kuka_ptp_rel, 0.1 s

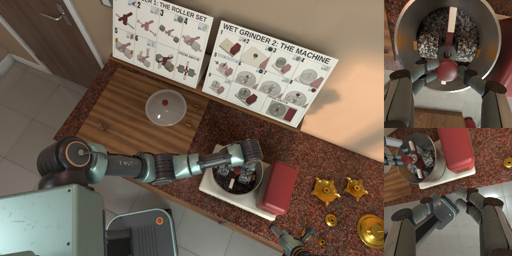R joints 51 -12 55 18 -100 61, 651 -27 383, 3 44 -90, 68 -67 -31, 25, tips 0 -22 145, 12 20 147, -12 21 147. L joints 35 -1 67 0 -101 153, 597 233 261, 0 0 -100, 89 -45 0, 31, tips 0 24 145, 12 -22 146, -12 -26 146. Torso joints 920. Base. Camera 354 29 1300, 7 37 -92, 98 -17 0

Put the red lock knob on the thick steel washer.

R: GRIP(24.3)
L: PTP_REL {A1 0.18, A2 0.21, A3 -0.48, A4 0.18, A5 0.30, A6 -0.09}
L: GRIP(15.8)
